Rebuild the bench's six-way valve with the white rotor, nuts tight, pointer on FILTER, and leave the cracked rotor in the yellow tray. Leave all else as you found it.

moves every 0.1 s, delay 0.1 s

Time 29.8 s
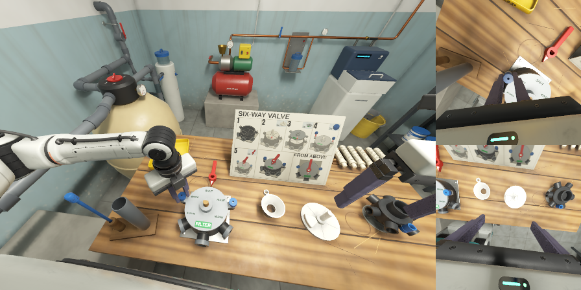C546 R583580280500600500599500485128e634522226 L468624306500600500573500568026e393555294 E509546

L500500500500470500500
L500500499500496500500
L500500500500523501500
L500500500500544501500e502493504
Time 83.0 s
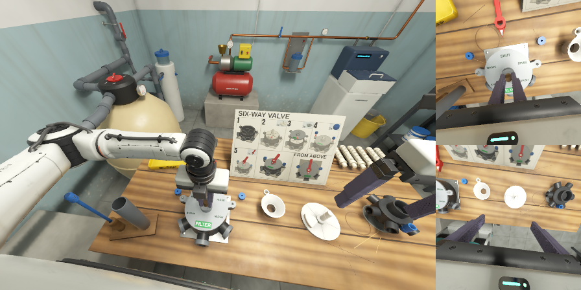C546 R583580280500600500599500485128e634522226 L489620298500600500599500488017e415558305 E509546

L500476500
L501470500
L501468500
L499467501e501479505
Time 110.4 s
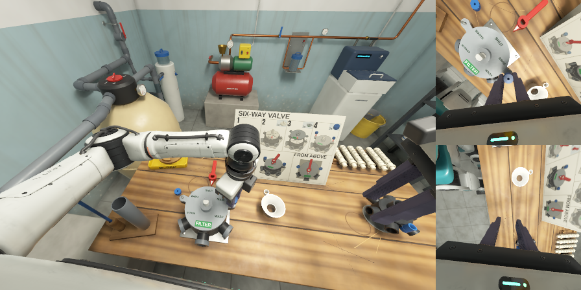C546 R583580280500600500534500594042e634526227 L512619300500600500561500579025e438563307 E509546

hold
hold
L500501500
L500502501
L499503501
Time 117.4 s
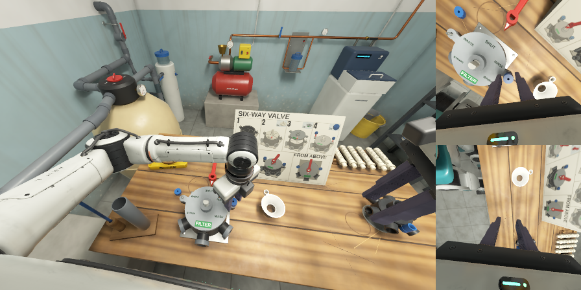C546 R583580280500600500534500594042e634526227 L512624300500600500571500570037e437565306 E509546

hold
hold
hold
hold
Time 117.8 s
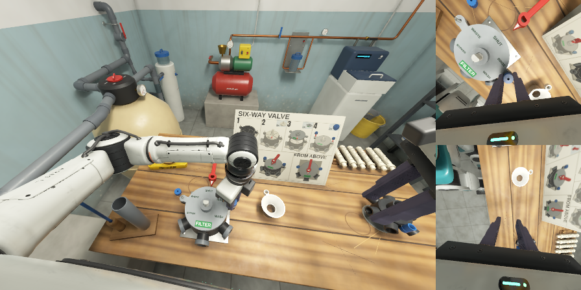C546 R583580280500600500534500594042e634526227 L512624300500600500562500579025e437565306 E509546

hold
L500500500500522500500
L500500500500545500500
L500500500500553500500
L500500500500553500500e499487505
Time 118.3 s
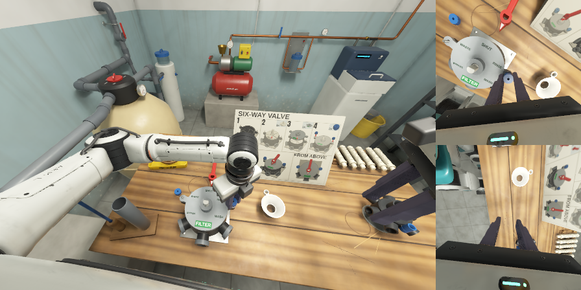C546 R583580280500600500534500594042e634526227 L512624300500600500593500537025e437563307 E509546

L500500500500554500500
L500500500500554500500
L500500500500554500500
L500500500500554500500
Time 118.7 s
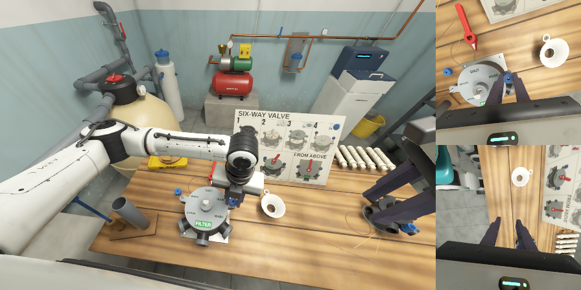C546 R583580280500600500534500594042e634526227 L512624300500600500591500458025e437558309 E509546

L500500500500554500500e500488503
L500500500500554500500
L500500500500554500500
L500500500500551500500
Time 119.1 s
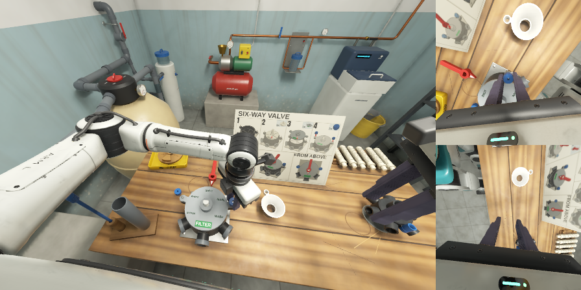C546 R583580280500600500534500594042e634526227 L512624300500600500541500409025e437554310 E509546

L500500500500538500500
L500500500500525500500
L500500500500519500500
L500500500500518500500
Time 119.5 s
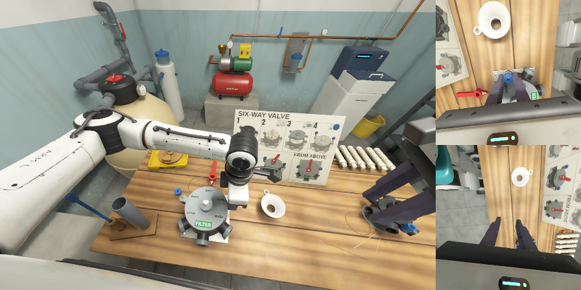C546 R583580280500600500534500594042e634526227 L512624300500600500490500401025e437552310 E509546

L500500500500518500500
L500500500500520500500
L500500500500533500500e500491502
L500500500500546500500
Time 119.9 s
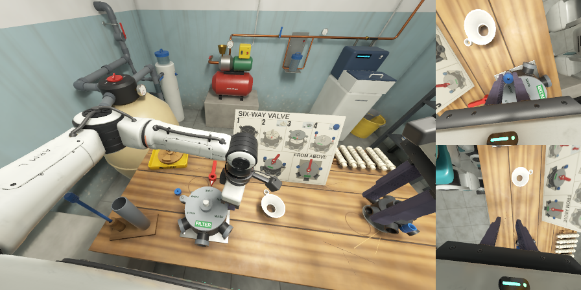C546 R583580280500600500534500594042e634526227 L512624300500600500459500409025e437551310 E509546

L500500500500552500500
L500500500500553500500
L500500501500554500500
L500500501500554500500
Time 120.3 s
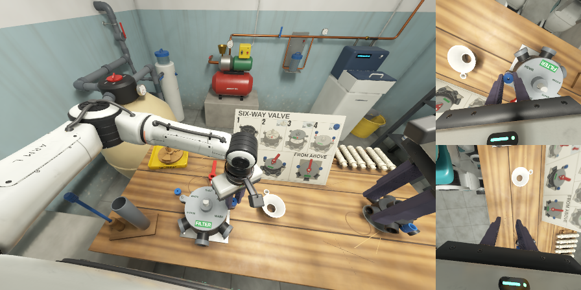C546 R583580280500600500534500594042e634526227 L512624300501600500404500473025e438547311 E509546

L500500501500554500500
L500500501500554500500e502491501
L500500501500554500500
L500500501500554500500
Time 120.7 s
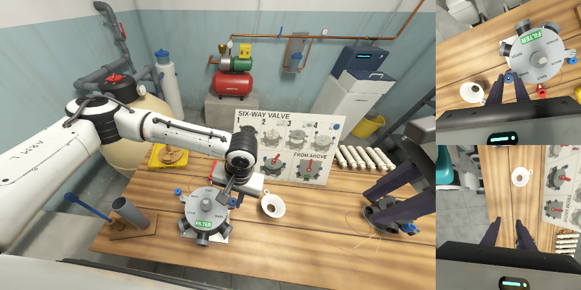C546 R583580280500600500534500594042e634526227 L512624300501600500410501543025e438545311 E509546

L500500501500554500500
L500500501500549500512
L500500501500529500500
L500500501501504500500
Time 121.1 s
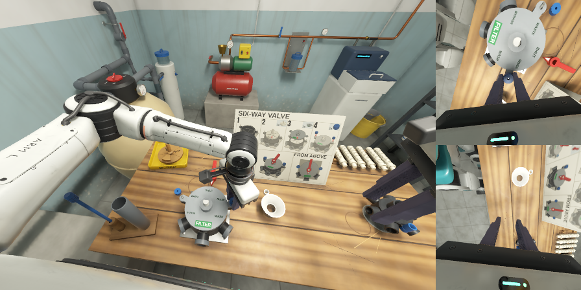C546 R583580280500600500534500594042e634526227 L512624300500600499464501593025e438543312 E509546

L500500501501477500500e501498500
L500500499500457500500
L500500499500448500500
L500500500500447500500
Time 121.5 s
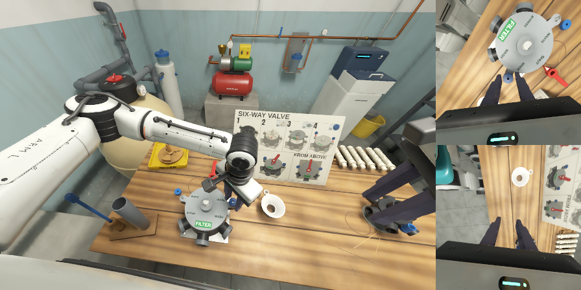C546 R583580280500600500534500594042e634526227 L512624300500600500428500570037e439544312 E509546

L500500500500447500500
L500500500500447500500e499502500
L500500500500447500500
L500500500500447500500
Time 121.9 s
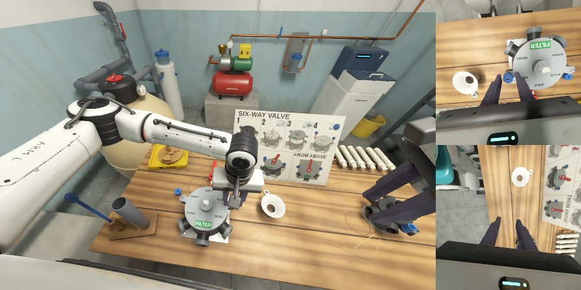C546 R583580280500600500534500594042e634526227 L512624301500600500401500487037e438546311 E509546

L500500500500447500500
L500500500500447500500
L500500500500447500500
L500500500500447500500e500505499
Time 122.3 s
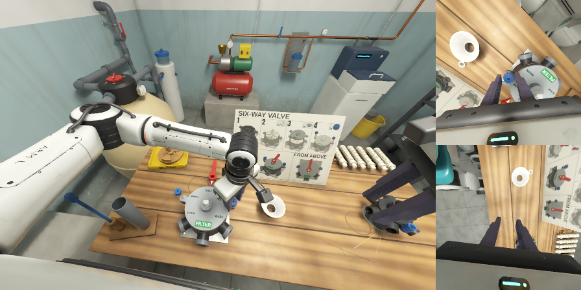C546 R583580280500600500534500594042e634526227 L512624300500600500433500426037e438549311 E509546

L500500500500447500500
L500500500500447500500
L500500500500447500500
L500500500500447500500
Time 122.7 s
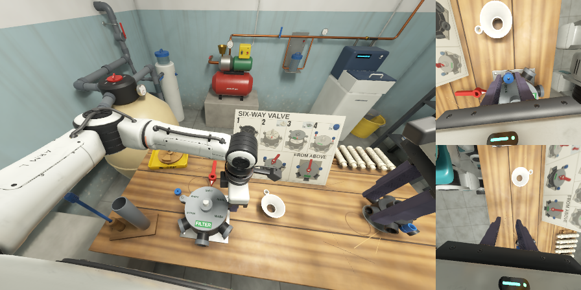C546 R583580280500600500534500594042e634526227 L512624301500600500516500401037e437553310 E509546

L500501500500447500500e500505499
L500500500500447500500
L500500500500447500500
L500500499500447500500
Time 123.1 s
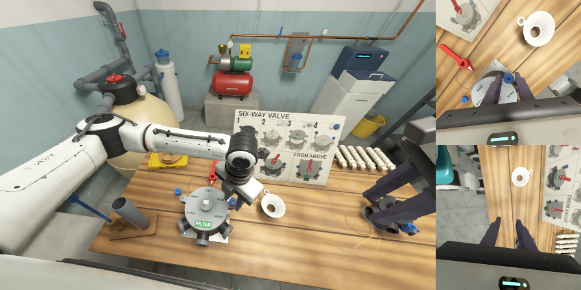C546 R583580280500600500534500594042e634526227 L512624301500600500576500435037e437555310 E509546

L500500500500447500500
L500500500500447500500
L500500500500447500500e500509497
L500500500500447500500
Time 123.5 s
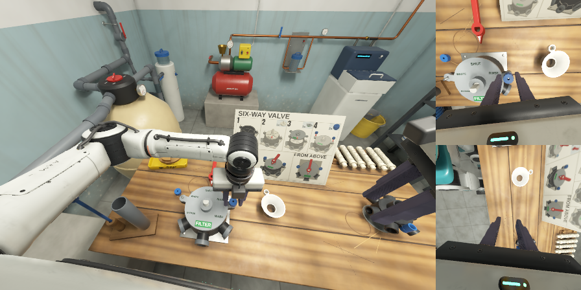C546 R583580280500600500534500594042e634526227 L512624300500600500600500510037e437560308 E509546

L500500500500447500500
L500501500500450500477e500509497
L500500500500467500500
L501500500500486500500
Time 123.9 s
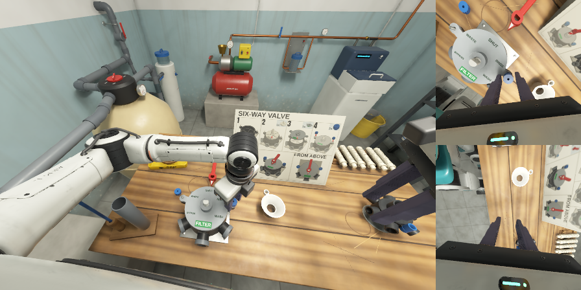C546 R583580280500600500534500594042e634526227 L512624301500600500567500575037e437564307 E509546

hold
L500500500
hold
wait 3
L500500500500522499500
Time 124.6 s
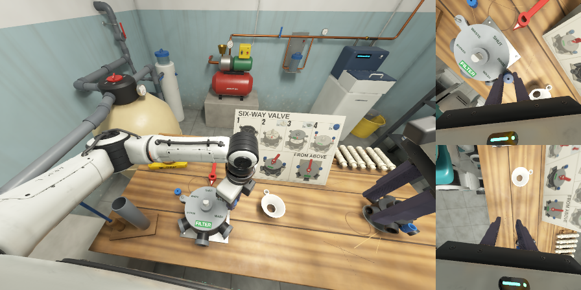C546 R583580280500600500534500594042e634526227 L512624300500600499562501579026e438565307 E509546

L500500500500545499500
L500500500500553500500
L500500500500553500500
L500500500500554499500e499487504
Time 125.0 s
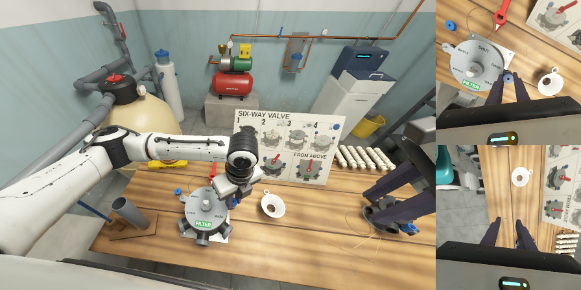C546 R583580280500600500534500594042e634526227 L512624300500600500593500537026e437562307 E509546

L500500500500554499500
L500500500500554500500
L500500500500554500500
L500500500500554500500
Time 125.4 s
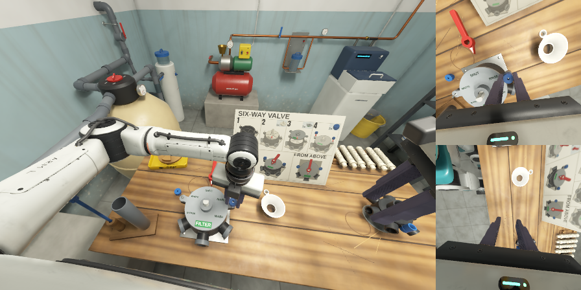C546 R583580280500600500534500594042e634526227 L512624300500600500591500458026e437557309 E509546

L500500500500554500500e499489503
L500500500500554500500
L500500500500553500500
L500500500500553500500
